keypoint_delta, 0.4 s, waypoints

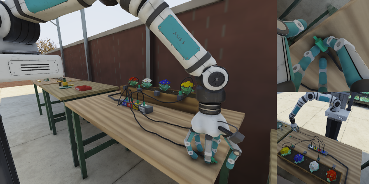R 217 301 362, 4 100 -4, -70 5 72, 74, tips 0 -59 146, 14 -5 149, 23 31 147, -23 31 147, -13 -4 149. Base. Camera 1119, -1 22 97, 100 3 0

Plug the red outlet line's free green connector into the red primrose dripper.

R485502516514483483538507459t500509500i494502498m495493500r505493500l505501497
